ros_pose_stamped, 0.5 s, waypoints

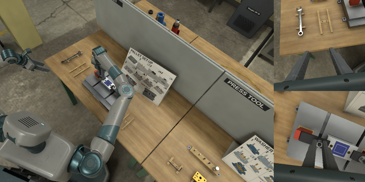R 701 38 116, 0 0 -100, -20 -98 0, 16. L 554 416 181, 48 -22 -85, -42 -91 0, 60. Base. Camera 25 -387 1239, 50 9 -86, 34 -93 10
right_pose: {position: {x: 0.7015, y: 0.0379, z: 0.1159}, orientation: {x: -0.995, y: 0.099, z: -0.001, w: 0.000}}
right_gripper: {position: 0.0162}
left_pose: {position: {x: 0.5535, y: 0.4164, z: 0.1808}, orientation: {x: 0.939, y: -0.206, z: 0.270, w: 0.060}}
left_gripper: {position: 0.0598}
base: {forward: 0.0000, left: 0.0000, turn_left: 0.000}

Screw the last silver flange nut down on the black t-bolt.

right_pose: {position: {x: 0.7014, y: 0.0372, z: 0.1158}, orientation: {x: -0.751, y: 0.661, z: -0.002, w: -0.001}}
right_gripper: {position: 0.0002}
left_pose: {position: {x: 0.5535, y: 0.4166, z: 0.1808}, orientation: {x: 0.939, y: -0.206, z: 0.270, w: 0.060}}
base: {forward: 0.0002, left: 0.0001, turn_left: 0.001}
